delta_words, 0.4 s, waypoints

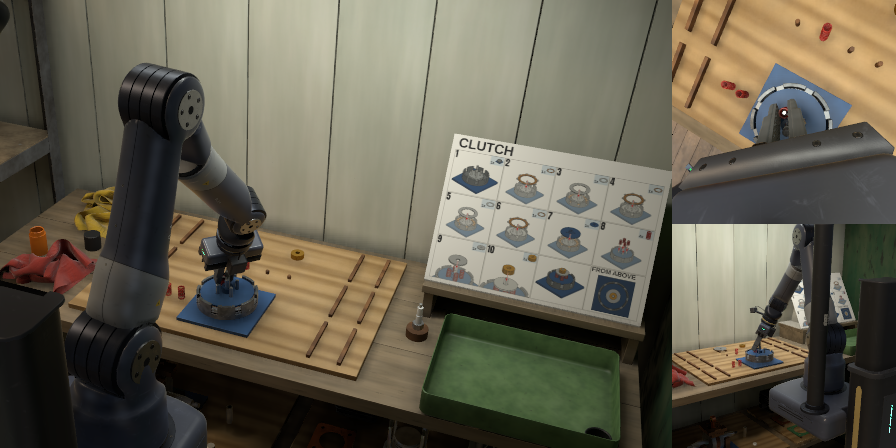R -169 861 1301, -20 90 39, 89 0 46, 13. Base. Camera 938, 3 49 87, 100 -6 0

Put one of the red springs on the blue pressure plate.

R left 1 near 1 open 15 B500500500
